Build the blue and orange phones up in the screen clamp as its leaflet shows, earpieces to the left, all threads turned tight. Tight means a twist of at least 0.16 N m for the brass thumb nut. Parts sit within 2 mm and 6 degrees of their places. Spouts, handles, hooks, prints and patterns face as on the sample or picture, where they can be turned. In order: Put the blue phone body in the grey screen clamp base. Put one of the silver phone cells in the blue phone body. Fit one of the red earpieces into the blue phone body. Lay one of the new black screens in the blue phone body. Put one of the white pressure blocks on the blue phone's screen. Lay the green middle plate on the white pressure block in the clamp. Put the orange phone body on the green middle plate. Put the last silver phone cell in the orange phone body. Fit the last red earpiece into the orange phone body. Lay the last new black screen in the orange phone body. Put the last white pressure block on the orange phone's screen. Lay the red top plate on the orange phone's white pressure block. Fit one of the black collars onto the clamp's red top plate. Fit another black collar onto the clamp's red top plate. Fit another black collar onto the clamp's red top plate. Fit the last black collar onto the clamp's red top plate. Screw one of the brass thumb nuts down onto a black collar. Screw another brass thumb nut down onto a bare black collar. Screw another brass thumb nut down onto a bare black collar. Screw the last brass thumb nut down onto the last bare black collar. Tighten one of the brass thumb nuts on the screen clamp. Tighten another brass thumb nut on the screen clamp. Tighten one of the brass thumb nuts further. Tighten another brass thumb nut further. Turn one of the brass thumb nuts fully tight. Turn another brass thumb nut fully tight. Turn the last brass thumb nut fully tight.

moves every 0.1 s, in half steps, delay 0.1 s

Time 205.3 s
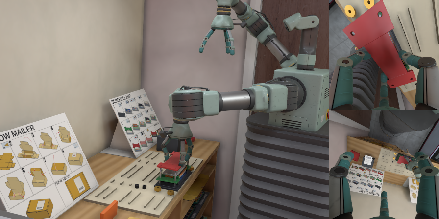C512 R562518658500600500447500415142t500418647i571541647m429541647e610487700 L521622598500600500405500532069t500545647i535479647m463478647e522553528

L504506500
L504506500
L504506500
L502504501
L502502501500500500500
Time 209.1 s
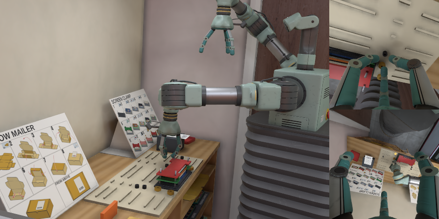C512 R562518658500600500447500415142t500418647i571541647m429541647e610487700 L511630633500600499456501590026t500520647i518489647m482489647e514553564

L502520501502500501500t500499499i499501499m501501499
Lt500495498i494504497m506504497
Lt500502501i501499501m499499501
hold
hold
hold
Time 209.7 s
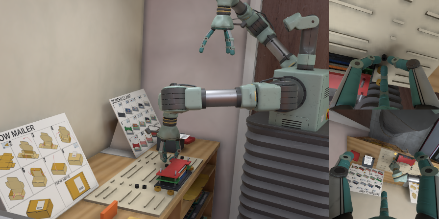C512 R562518658500600500447500415142t500418647i571541647m429541647e610487700 L511634633499600500457500590020t500518646i515491646m485491646e514557565

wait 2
L504506500
L504516500
L504524500501500498500
L502524501
L502516501
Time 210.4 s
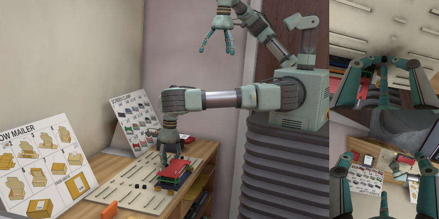C512 R562518658500600500447500415142t500418647i571541647m429541647e610487700 L511637633500600500457500590021t500519647i516491646m484490646e514558565

L502508501
hold
hold
L503498499t500496500i497502500m503502500
Lt500495500
Lt500495500i496502500m504503500
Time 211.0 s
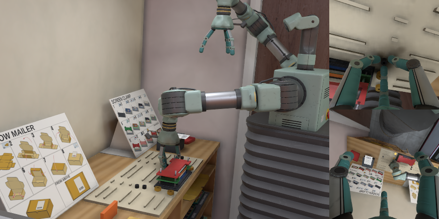C512 R562518658500600500447500415142t500418647i571541647m429541647e610487700 L511639633500600500457500590020t500518647i515491646m484491646e514560565

Lt500495500i496502500m504503500
Lt500495500i496502500m504502500
Lt500498499i498502499m503501499
Lt500495497i493504496m507504496
Lm507504495
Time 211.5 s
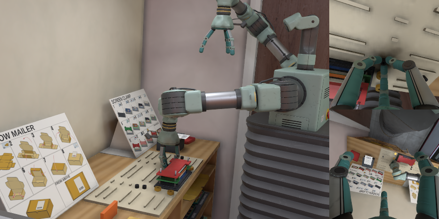C512 R562518658500600500447500415142t500418647i571541647m429541647e610487700 L511639633500600500457500590012t500513647i512492647m488493647e514560565

Lm506504496
hold
hold
L504492502m506503497
L504486502
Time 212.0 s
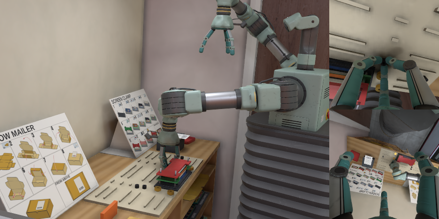C512 R562518658500600500447500415142t500418647i571541647m429541647e610487700 L511639633500600500457500590010t500513647i512493647m488493646e514560565

L504474500
L506460496
L512438486
L518420473
L529416456499500502500
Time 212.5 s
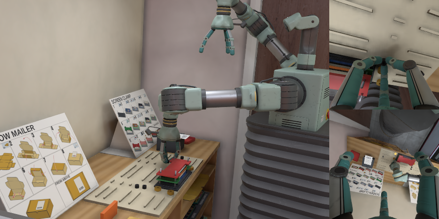C512 R562518658500600500447500415142t500418647i571541647m429541647e610487700 L512633633500600501457500590010t500513647i512493647m488493646e514556564

L535426444
L533446447
L524466461498500499500
L514484480
L508498493
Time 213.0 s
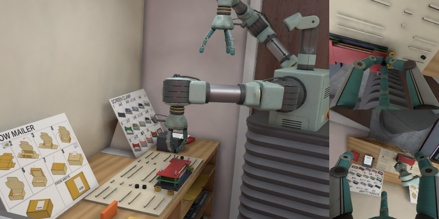C512 R562517657500600500447500415142t500418647i571541647m429541647e610487700 L518618622499600501457499590010t500513647i512493647m488493646e515548553

hold
hold
hold
Li494504496m506502497
hold
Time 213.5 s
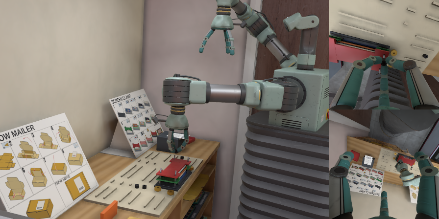C512 R562518658500600500447500415142t500418647i571541647m429541647e610487700 L518618621500600500457500590010t500513647i512493647m488493646e515547552

hold
hold
L502500501
L504504502t500497499i496503498m503501499
L504508502
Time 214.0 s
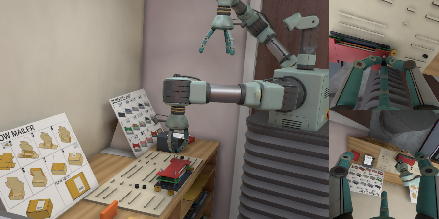C512 R562518658500600500447500415142t500418647i571541647m429541647e610487700 L518619621500600500457500590011t500512646i512493646m488493646e515548552

L504510502
L502510501t500497498i495502498m504502498
L502506501
L502504501
L502504501
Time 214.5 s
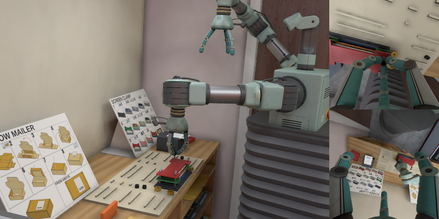C512 R562518658500600500447500415142t500418647i571541647m429541647e610487700 L518621621500600500457500590011t500513646i512493646m488492646e515549552

L503506499
L504506500
hold
hold
hold
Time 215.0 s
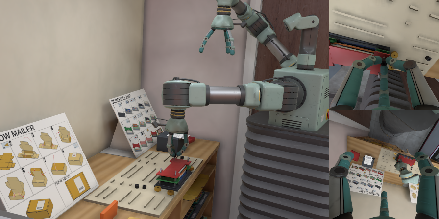C512 R562518658500600500447500415142t500418647i571541647m429541647e610487700 L518623621500600500457500590011t500513646i512493646m488493646e515550552

hold
hold
L502502501
L502506501
L503512499
L503512499
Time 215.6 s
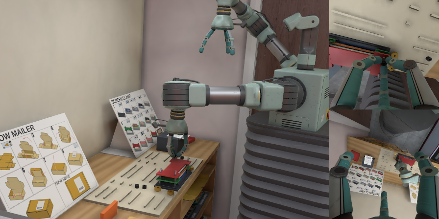C512 R562518658500600500447500415142t500418647i571541647m429541647e610487700 L518624621500600500457500590011t500513646i512493646m488493646e515551552

L503510499
Lt500498499i496502498m503502499
Lt500499500i499501500m501500500
Lt500501500i501500500m499499500
Lt500502500i502499500m498499500
